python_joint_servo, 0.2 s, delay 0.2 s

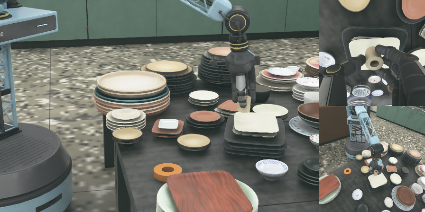R joints -12 71 19 50 -18 53 -84, 936 338 177, 10 10 -99, -37 93 5, 38, tips 0 -26 175, 30 16 176, 0 35 179, -30 18 176. Torso joints 301. Camera 1668 -1255 779, -53 78 -34, 83 56 0
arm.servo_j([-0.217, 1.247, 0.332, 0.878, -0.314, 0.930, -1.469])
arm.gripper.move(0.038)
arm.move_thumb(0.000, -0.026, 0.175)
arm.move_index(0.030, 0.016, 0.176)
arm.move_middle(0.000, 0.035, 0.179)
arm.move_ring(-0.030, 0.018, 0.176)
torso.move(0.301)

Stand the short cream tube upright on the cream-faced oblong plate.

arm.servo_j([-0.265, 1.375, 0.335, 0.660, -0.315, 1.000, -1.493])
arm.gripper.move(0.023)
arm.move_thumb(0.000, -0.013, 0.171)
arm.move_middle(0.000, 0.017, 0.175)
arm.move_ring(-0.030, 0.015, 0.175)
